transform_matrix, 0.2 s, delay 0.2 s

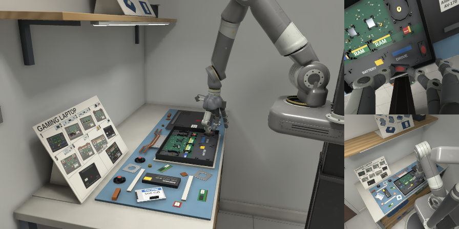R 449 -70 94, 0 0 -100, -20 -98 0, 29, tips 0 -28 176, 30 94 176, 0 24 178, -30 97 176. Base. Camera 40 1160 593, 43 -84 -32, -89 -46 2
matrix: 0.980 -0.198 0.005 0.449 -0.198 -0.980 -0.002 -0.070 0.005 0.001 -1.000 0.094; gripper: 0.029; thumb: 0.000 -0.028 0.176; index: 0.030 0.094 0.176; middle: 0.000 0.024 0.178; ring: -0.030 0.097 0.176
base: 0.000 0.000 0.000

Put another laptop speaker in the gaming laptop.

matrix: 0.751 -0.660 0.004 0.428 -0.660 -0.751 -0.008 0.032 0.008 0.004 -1.000 0.094; gripper: 0.014; thumb: 0.000 -0.008 0.168; middle: 0.000 -0.005 0.165
